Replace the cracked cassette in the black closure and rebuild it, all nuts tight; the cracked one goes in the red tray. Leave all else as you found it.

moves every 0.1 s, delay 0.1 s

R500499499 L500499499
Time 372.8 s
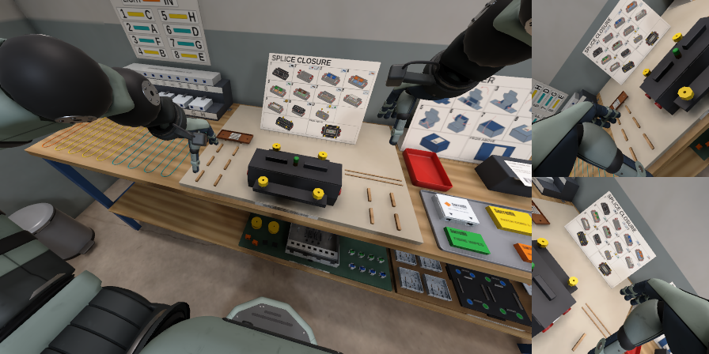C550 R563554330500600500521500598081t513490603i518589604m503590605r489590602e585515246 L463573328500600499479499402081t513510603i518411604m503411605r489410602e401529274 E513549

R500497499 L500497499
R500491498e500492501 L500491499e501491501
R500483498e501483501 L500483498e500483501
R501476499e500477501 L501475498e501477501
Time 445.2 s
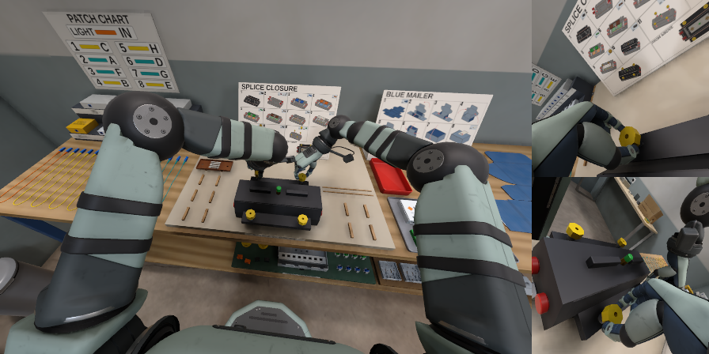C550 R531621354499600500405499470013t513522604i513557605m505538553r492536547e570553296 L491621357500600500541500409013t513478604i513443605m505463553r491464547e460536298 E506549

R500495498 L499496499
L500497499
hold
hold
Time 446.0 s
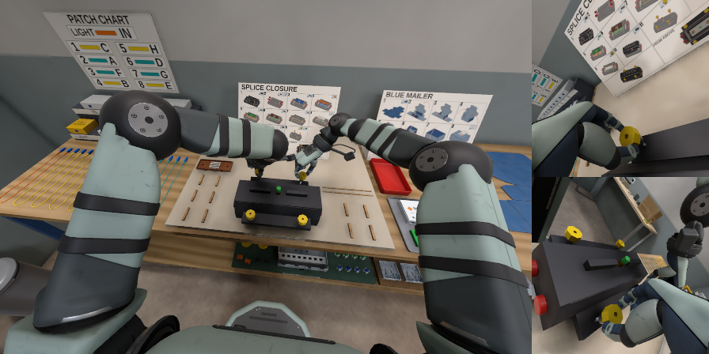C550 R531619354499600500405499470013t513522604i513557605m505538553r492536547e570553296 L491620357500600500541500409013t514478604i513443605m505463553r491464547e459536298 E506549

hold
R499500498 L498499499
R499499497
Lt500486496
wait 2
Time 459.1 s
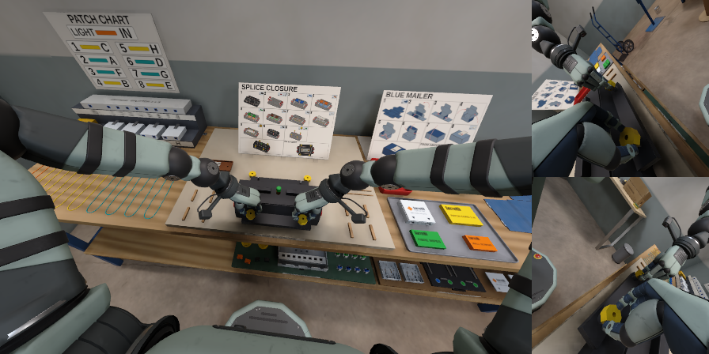C550 R527623313500600500400500495011t513523604i513557605m505538553r492535547e585528274 L487623317500600500400500493012t512477604i513443605m505462553r491464547e419528286 E506549

R500499499500494500500 L500499499500494500500
L500499499
hold
hold
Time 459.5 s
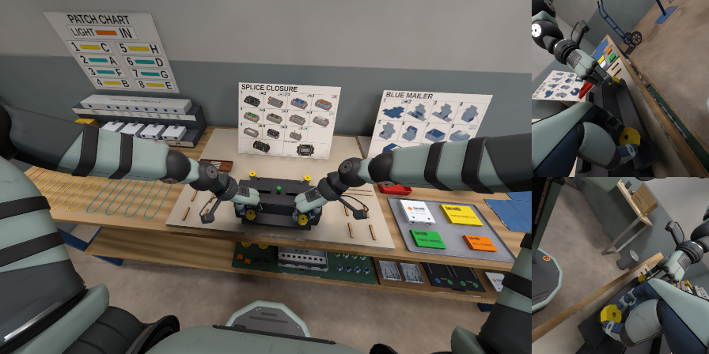C550 R527623313500600500401500487011t513524604i513557605m505538552r492536546e583529275 L487623317500600500401500485012t512477604i513443605m505462553r491464547e419528286 E506549

R500500499500498500500t503526490i505473489 L500500499500498500500t503473489i504527488
R500500500500494500500t502522492i504476491 L500500498500493500500t503477492i503524491
R500500500500481500500t501520493i504479493 L500500498500479500500t503480493i503521492
R500500500500467500500t500518494i503481494 L500500499500464500500t503482494i504519494e506492494
R500500499500460500500t500516495i502482495 L500500499500456500500t503483495i503517495
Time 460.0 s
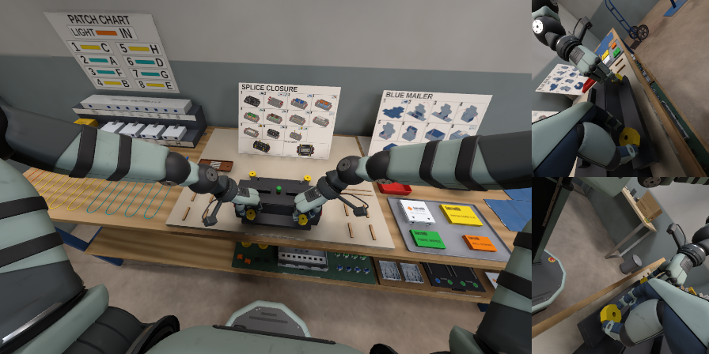C550 R527623313500600500403500475012t513523604i513557605m505538552r492536546e581529278 L487624317500600500404500471012t512477604i512443605m505462553r491464547e419527285 E506549

R500500499500459500500t500515496i502484495 L500499498500453500500t503484495i501516495
R500500499500460500500t500514496 L501499497500455500500t503485496i501515495
R500500499500462500500i503485496 L502500497500457499500
R500500499500463500500t499513496 L502500497500459499500i502515496
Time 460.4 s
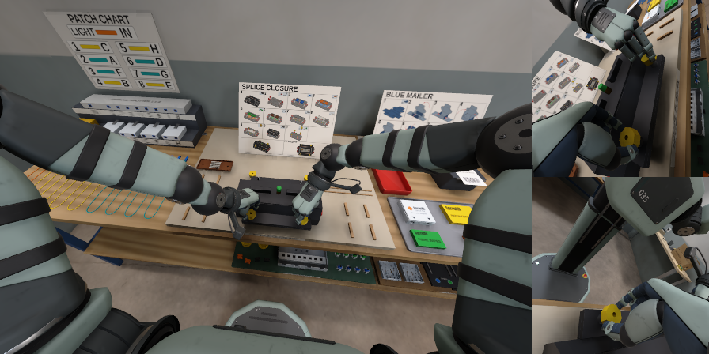C550 R527623313500600500433500426012t513523604i513558605m505538552r492536546e568531284 L487623317499600500441499419013t512478604i513443605m505462553r491464547e434518281 E506549

R500500499500466500500 L502500497500461499500t503486496i501514496
R501500499500471500500 L501500497500466500500t504486496
R500500499501483500500 L501500498500479500500
R500499499501494500500
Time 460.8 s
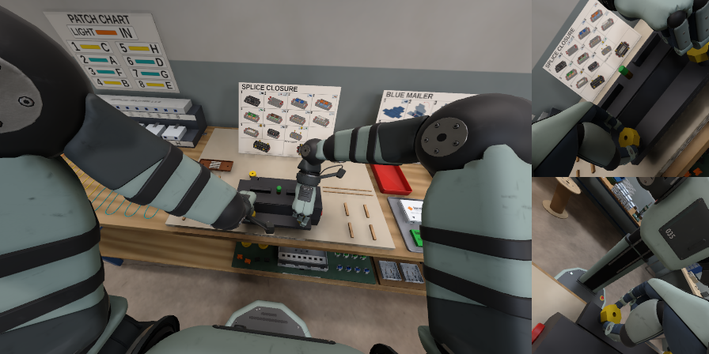C550 R527623313500600499476499403012t512523604i514558605m505538552r492536546e553531286 L487623317500600501492501400013t512477604i512442605m505462553r491464547e461513274 E506549

hold
Rt502513497i501486496
R500500499500500500500t501509498i500490497 Lt502491498i501510498
Rt500503499i500497499 Lt501497500i501503500
Rt500500499i501500500 L500500499t500501500i500499500
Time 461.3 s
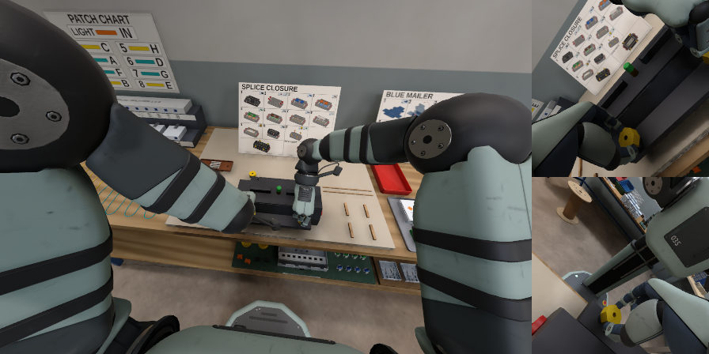C550 R527623313500600500482500402013t512522604i513558605m505538552r492536546e551531286 L487623317500600501499501400013t512478604i512442605m505462553r491464547e464513273 E506549

R500501499500501500500t500499500i501501500 L500500500499501500500
L499500501t500501500
Rt500499500i500501500 Li500499500
R500500499500501500500t500497500i500503500 L499499499500501500500t501503500i500497500
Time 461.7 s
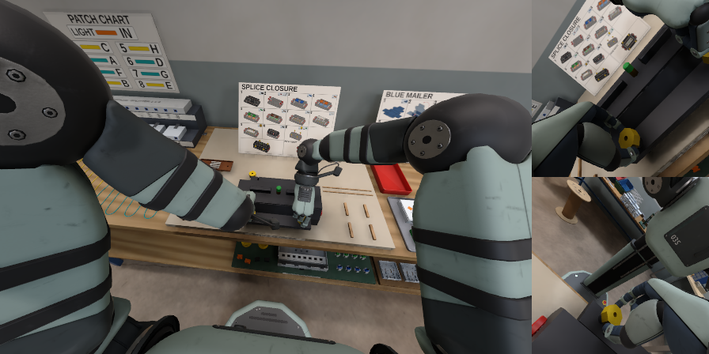C550 R527623313500600500481500402016t512521604i514560605m505538552r492536546e551531286 L486623317500600500498500400016t512480604i512441605m505462553r491464547e463513273 E506549

R500500499500503500500i500503500 L500499499500503500500
R500499499500508500500t500497500m500500502r500499501 L500499499501507500500
R500499499500521500500t501498500m500499505r500499504 L499499500501521500500t500502500m500501504r500501503
R500500499500535500500i499500500m500498506r500499504 L499499500500535500500m500500505r500501504
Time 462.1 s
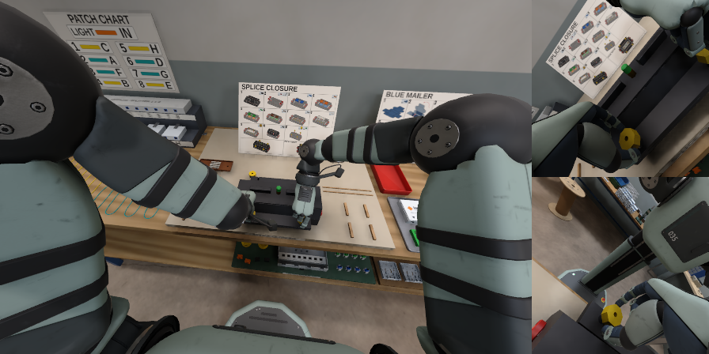C550 R527623313500600500467500406020t512518604i514563605m505537555r492535548e556531286 L486623317500600500483500401020t512483604i512438605m505462554r491465548e456513275 E506549

R500500499500541500500m500499506r500499505e547500494 L499499500500541500500m500500505r500501505
R499499499500542500500m500500505r500499505 L498500500501541500500m500500505r500501505
R500499499501544500500t500499501 L499500500501544501500m500501504r500501504
R501499499501548500500r500500503 L500500499500549501500m500501503
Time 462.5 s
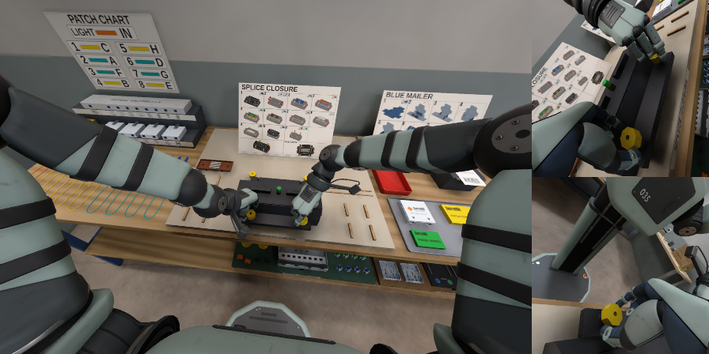C550 R527624313500600500418500442020t512517604i513563605m505536561r492534554e574531282 L487624317500600500431500428021t512484604i512438605m505463560r492466554e428521282 E506549

R501499499500551500500 L501499500500552501500
R501499499500552500500m500500501 L500499500501553500500m500500501
R501500499500552500500 L500500499501553500500e499516515
R501500499500552500500 L501500499500553500500
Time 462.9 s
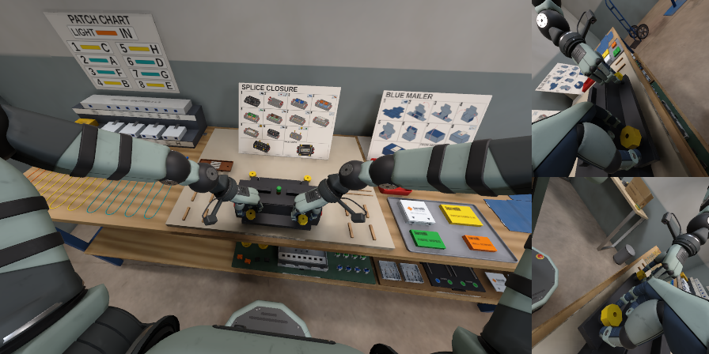C550 R527623313500600499401500513021t512516605i513563605m505536562r492534555e586528273 L487624317500600500400500495020t512484604i512438605m505464562r491466555e419529287 E506549

R500499499501553500500 L501500498500553501500
R500498499501553500500 L501499498500553501500
R500499499501550500500e469481497 L501500497500551500500
R500499500501547500500 L500500498499547500500
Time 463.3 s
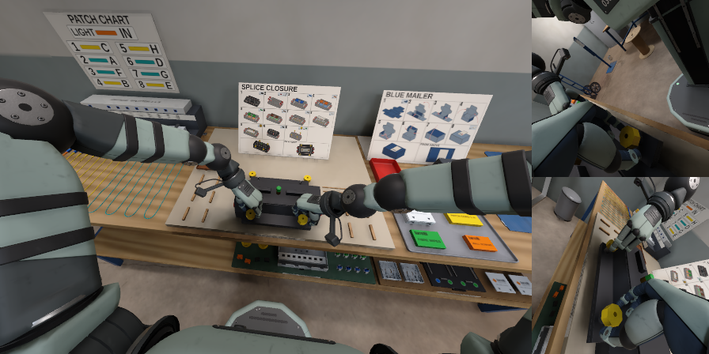C550 R527623313500600499430500572021t512516605i513563605m505536562r492534555e585523268 L487623317500600501419500558020t512484604i512438605m505463562r491466555e428530292 E506549

R499498500500545500500 L500500498500544500500
R499498499500543500500 L500500498500543500500
R499499498501543500500e432491498 L500500497500542501500
R499499499501541500500e444499500 L500500498500540501500
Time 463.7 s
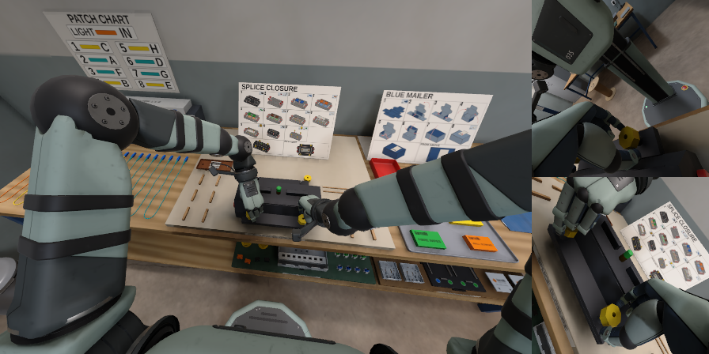C550 R528623313500600499486501599021t512516605i513563605m505536562r492534555e561514267 L487623317501600500470500595020t512484604i512438605m505463562r491466555e447531296 E506549

R499499500501538501500e456504501 L501500498500537500500
R500499499500527500500 L501500499500526500500
R500500499500513500500e489503503 L500499499501512500500
hold
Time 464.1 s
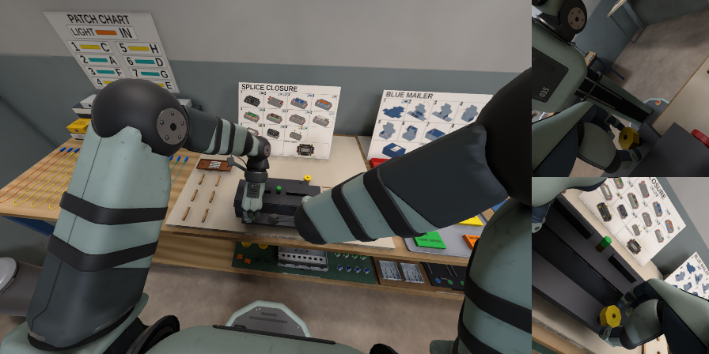C550 R527623313500600500532500595021t512516605i513563605m505536562r492534555e541515266 L487623317500600500515500599020t512484604i512438605m505463562r491466555e465531293 E506549

hold
Rt500502500 L500500499
R500499498t500505500i500496500 Lt500496500i500504500
R499499498500499500500t500506500i500495500 Lt500495500i500505500
R499499498t500506500i500495500 L500499499500499501500i500505500
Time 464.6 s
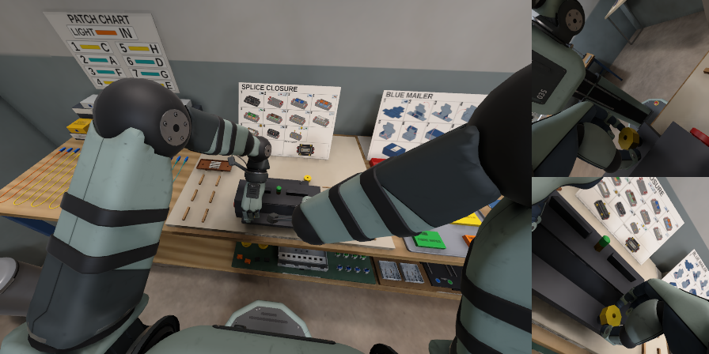C550 R527623313500600500532500595017t512519605i513561605m505536562r492534555e541515267 L487623317500600500515500599018t512482604i512440605m505463562r491466555e465530293 E506549

R499499498t500501500i500495500 Lt500496500i500506500
Rt501503499i500497499 L500499499500499500500t501499500i501503500
R500500499500499500500t501509498i501492498m500500498r500500499 Lt501493499i502508498m500500499r500500499
R500500498500497500500t502514496i502487496m500500497r500500497 L500499499500498500500t501488497i502513496m500500497r500500497
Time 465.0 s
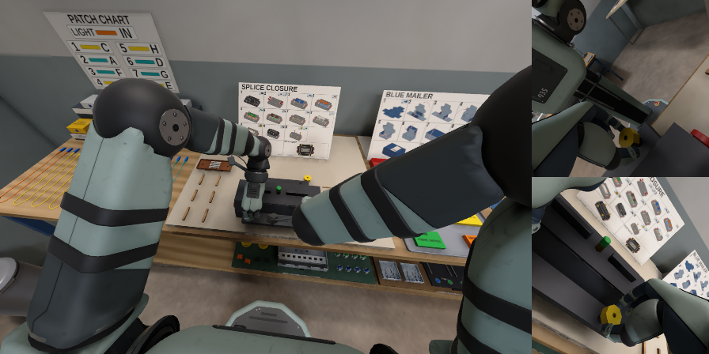C550 R527623313500600500531500595014t512521605i512559605m505536562r492534555e541515266 L487623317500600500514500599014t513480605i513442606m505463562r491466555e465531293 E506549

R500499498500493500500t502515496i502486496 L500500500500493500500t501486496i502515495
R500499499500479500500i502485496m500500497 L500499500500479500500t501485496i502515496m500500497
R500500499500465500500m500500497r500500498 L499499500500465500500m500500497r500500498
R500500499500458500500t500513496r500500498 L499499500500458499500r500500498
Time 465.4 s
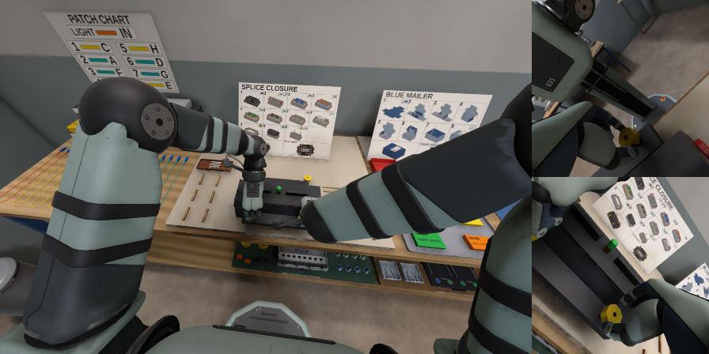C550 R527623313500600500503500600012t513523604i512558605m506536558r492534552e553514268 L487623317500600500486500599012t511478604i513442606m506463558r492466552e455531296 E506549

R500500499500457500500m500500497r500500498 L500499500500457499500m500500497r500500498
R500500499500457500500 L500499500500456500500e450502499
R500500499500456500500m500500497r500500498 L499499500500455500500t503487496i501516495m500500498r500499498
R500500499500453500500 L499499500501454500500
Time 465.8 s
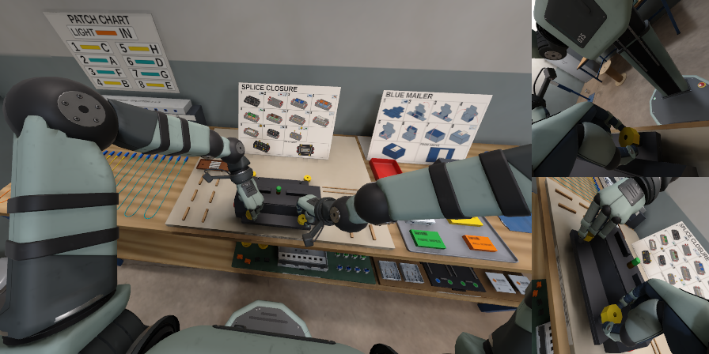C550 R527623313500600500452500588012t513523604i512558605m506536555r492534550e576520269 L487624317500600500436500577012t512478604i513443606m506463555r492466550e440531296 E506549

R499500500500450500500 L498498501501451500500m500499498r500499498
R499500500500448500500m500501499r500501498 L498498501500449499500
R499500499500447500500 L498498501500448499500
R499501499500447500500e492512520 L498498501501448500500
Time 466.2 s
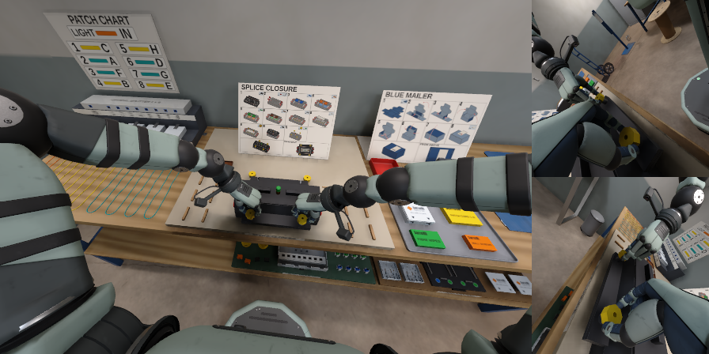C550 R527623313500600500406500534012t513522604i512558605m506537553r492534548e591529270 L487624317500600499401500516013t514478604i512443605m506462553r491465548e422530290 E506549

R500501499500447500500 L498498500501447500500r500499499
R500500499500447500500t500514496r499501499 L498498500501448500500
R500500499500449500500 L499498500501450500500
R500500499500451499500 L499498500501452500500
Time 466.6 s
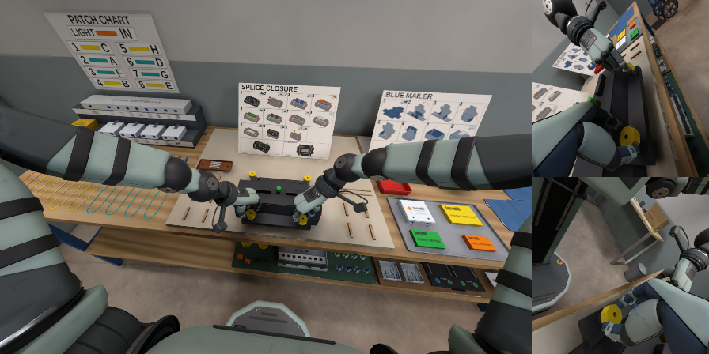C550 R527623313499600500408500460013t513522604i512558605m506537553r491535547e585532278 L487624317500600499417499445013t514478604i512443605m506462553r491464547e420526284 E506549

R500500499500454499500 L500498499501455499500
R500500499500457500500 L500499499500457499500t499486497
R500500499500460500500 L501499499500459500500
R500500499500463500500 L501499499500462500500
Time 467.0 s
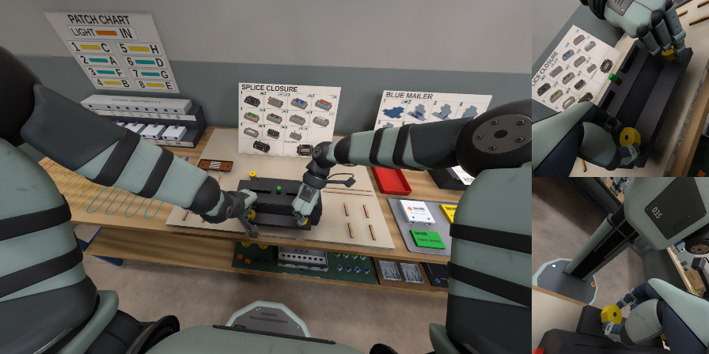C550 R527623313499600500452499412012t513523604i512558605m506537553r491536547e567532285 L487624317500600500467500406013t514479604i512444605m506462553r491464547e443516280 E506549

R500500499500473499500 L500499499500472500500
R500500499500487499500 L499499499500486499500
hold
R500500499
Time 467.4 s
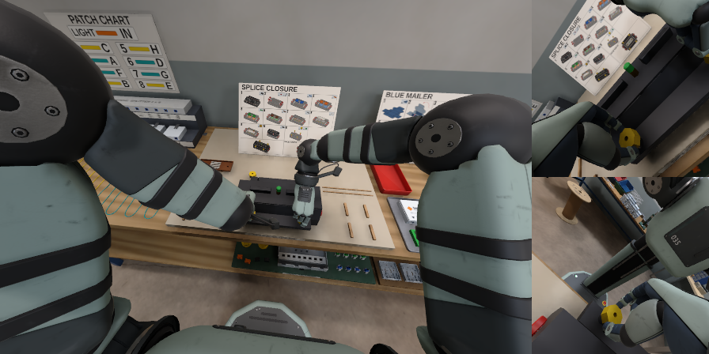C550 R527623313500600499481499402012t512523604i512558605m506537553r491536547e553531287 L487624317500600500498500400013t512479605i512444605m506462553r491464547e462514274 E506549

R500500499501500500500
hold
hold
Rt500507499i502493499 Lt501492498i501507498
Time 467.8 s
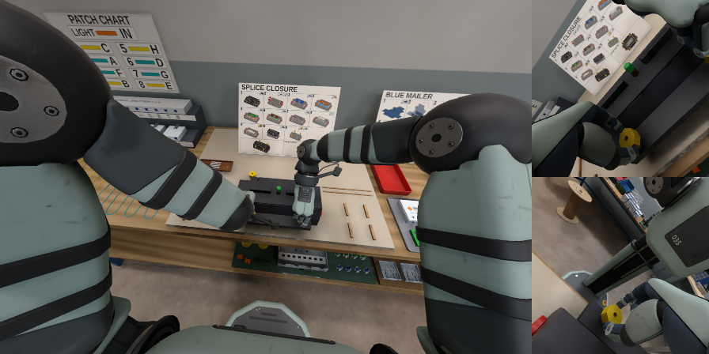C550 R527623313500600500481500402012t512523604i512558605m506537553r491536547e552531286 L486624317500600500498500400013t512479605i512444605m506462553r491464547e462514274 E506549

Rt500501500i500499500 L500499499t500501500i500501500
Rt500499500i500501500 Li500499500
R500500499500501500500 L500499498
Rt500499500i500501500 L500499498500501500500t500501500i500499500
R499500499500501500500t500499500 Li500499500
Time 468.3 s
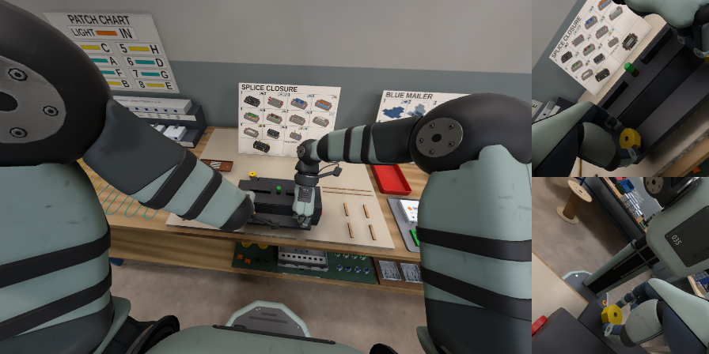C550 R527623313500600500481500402015t512521604i512560605m506537553r491536547e553531286 L486623317500600500498500400016t512481605i512442605m506462553r491464547e462514274 E506549

R499500499500502500500t500497500i500503500 L500500499500502500500t500504500i500496500
R500500499500506500500 L500500499500506500500i500496500m500501504r500501504
R500499498500519500500t500497500i500501500m500500501r500499501 L500499499500520500500t501502500m500500505r500502505e466503513
R500499499500533500500m500499505r500499504 L500499499500533500500m500500505r500502506
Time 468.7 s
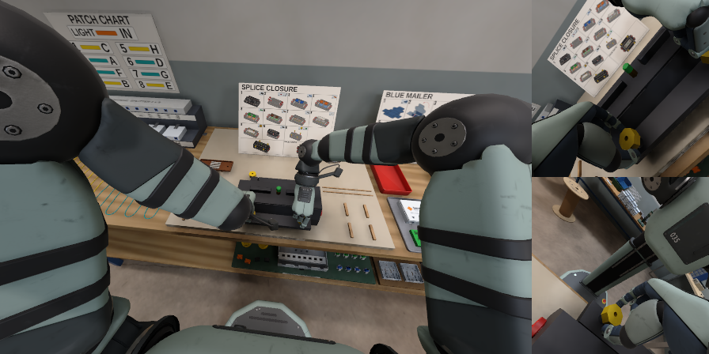C550 R527624313500600500477500403019t512519604i512562605m506537553r491536547e554532287 L486623317500600500494500400020t512484605i512439605m506463554r491465548e461514274 E506549

R500499499500540500500m500500505r500500505 L499499500501540500500m500500505r500501505
R500500499500541500500t501499500m500500505r501500505e548504491 L498499501501542500500m500501504
R500499499500542500500m500500505r501499504 L498499500501543501500
R500499499500546500500r500499504 L499500499500547501500m500500502
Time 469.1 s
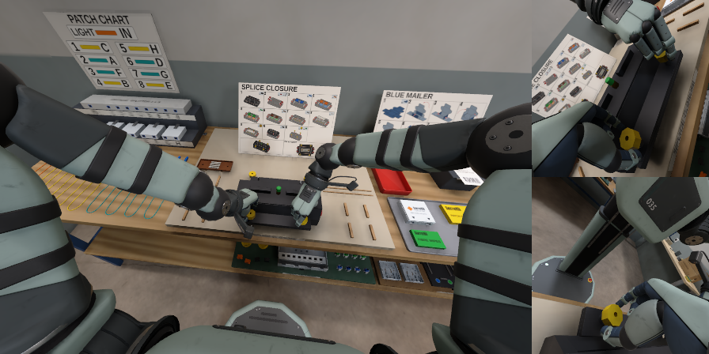C550 R527624313500600500426500433020t512517604i512562605m506537559r491535552e577533283 L487623317500600500438500421021t512484605i512437605m506464561r492467555e428521282 E506549

R500499498501550500500 L501500500500552501500r500500501
R501499498500553500500 L501499500501556500500e480523512
R501499499500554500500 L501499499501557500500
R501499499500555500500 L501500499500557500500
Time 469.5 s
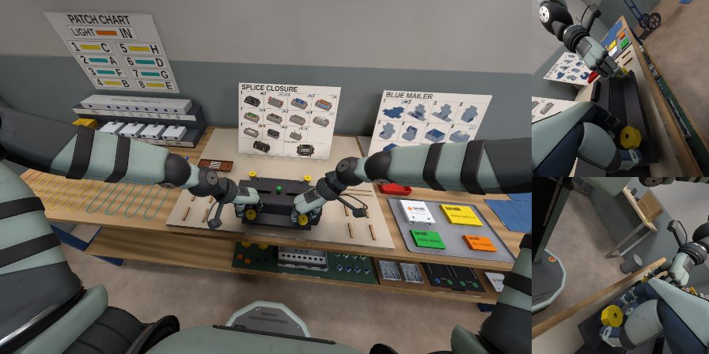C550 R527623313500600500401500490020t513517604i512562605m506536562r491534555e589532276 L487623317500600500403500475021t512484605i512437605m506463562r492467555e418528285 E506549

R500499499501555500500 L500500499500557501500
R500499499501553500500 L500500498500555501500
R500499499501551500500e472480500 L500500498500553500500
R500499499501548500500 L500500497499550500500
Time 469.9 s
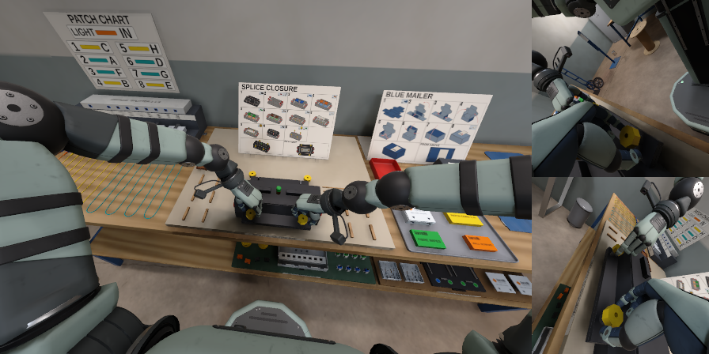C550 R527623313500600499428500570020t513517604i512562605m506536562r491534555e587525269 L487623317500600501421499561021t512484605i512437605m506463562r492467556e433531294 E506549

R499498500501545500500 L500500498499546501500
R498498500500543500500 L500500498500544501500
R498498499500541500500 L500500498500541500500
R499499498501535500500 L500500497500535500500
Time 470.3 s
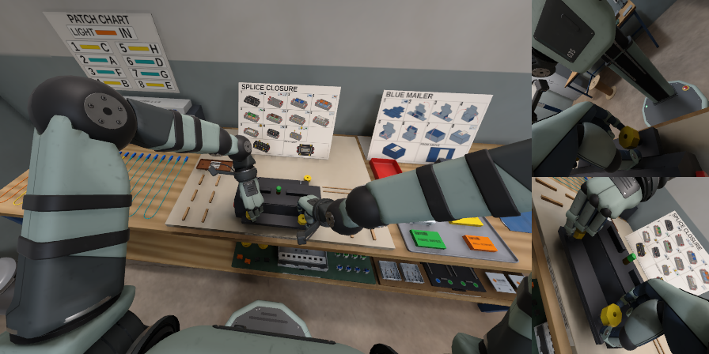C550 R527623312500600499477501597020t513517604i512562605m506536562r491534555e567517269 L487623317500600500468500595021t512484605i512437605m506463562r492467556e448531296 E506549

R500499499501521500500 L500499498500520500500
hold
hold
hold
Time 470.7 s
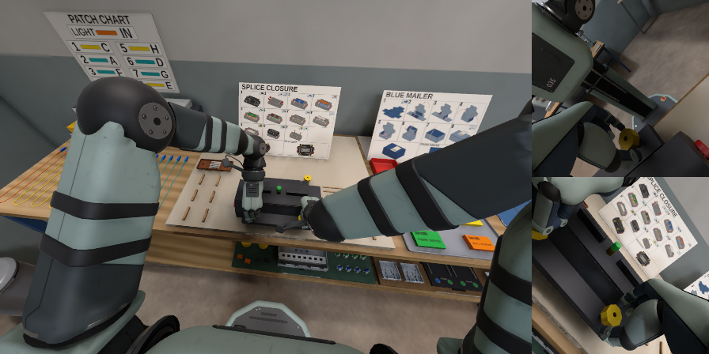C550 R527623313500600500510500600020t513517604i512562605m506536562r491534555e550514268 L487623317500600500500500600021t512484605i512437605m506463562r492467556e460531295 E506549

Rt500502500i500497500 L500500499t500497500i500503500
Rt500505500i500494500 Lt500494500i500505500
Lt500494500i500506500
R500499498t500504500i500494500 Lt500495500i500506500
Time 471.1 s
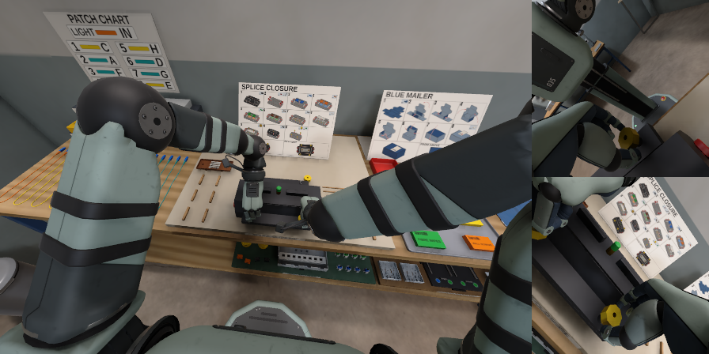C550 R527623313500600500510500600016t513519604i512559606m506536562r491534555e550514268 L487623317500600500500500600016t513481605i512440605m506463562r492467556e460531295 E506549

R500499498500499500500t500504500i500499500 Lt500495500i500501500
Rt500504499i501493498 L500500499501499500500t500495499i501506499
R500500499500497500500t500508498i502487497m500500498r500500498 L500500499501497500500t501490497i502512497m500500498r500500498
R500500499500493500500t501512496i503483495m500500497 L500499499500493500500t501486495i502516495m500500497
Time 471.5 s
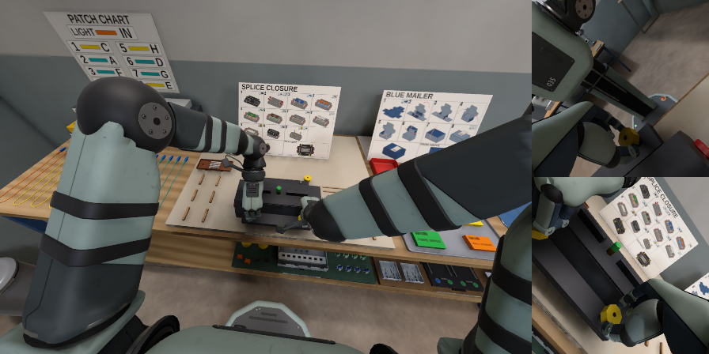C550 R527623312500600500508500600013t513522604i512558606m506536562r491534555e551514268 L487623317500600500499500600013t513478605i512441606m506463562r492467556e459530295 E506549

R500500499500480500500r500500498 L500499499500479500500r500500497
R500500499499466500500t500513496i502484495m500500497r500500498 L499499500500465500500t501485496i502516496m500500497
R500500498499459501500t500513497r500500498e579521505 L500499500500458499500t502485496r500500498
R500500498500457501500m500500497r500500498 L500498500500456499500m500500497r500500498e448503500
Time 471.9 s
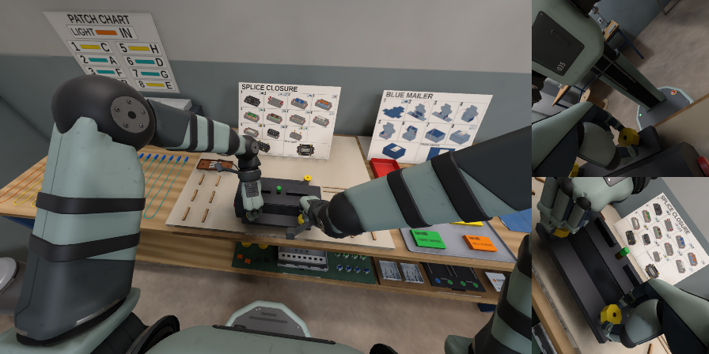C550 R527623313500600500482501598012t513522604i513557605m506537559r491534553e565516269 L487623317500600500471500596012t512477604i512442605m506463559r492466553e450531296 E506549

R500500498500455500500 L499498500500454500500
R499500498500451500500m500500497r500500498 L499499500500450500500t501486496m500500497r500500498
R499501499500446500500 L499498501501446500500
R500501499500444500500m500500498r500501498 L498498501501444499500i503516495m500500498r500499498
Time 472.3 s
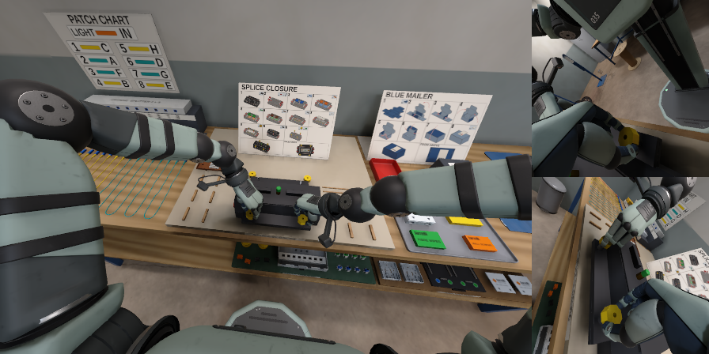C550 R527623313500600500426500567012t513522604i512557605m506537555r491534551e590527269 L487624317500600500418500557012t513477604i512442606m506463556r492466551e429531294 E506549

R500501499500444500500 L498499500501443499500
R500501499500444500500m500501499r500501498 L498498500500443499500m500499498r500499498e483493483
R500501499500445500500 L499498500500444500500
R500501499500448500500 L499498500500447500500
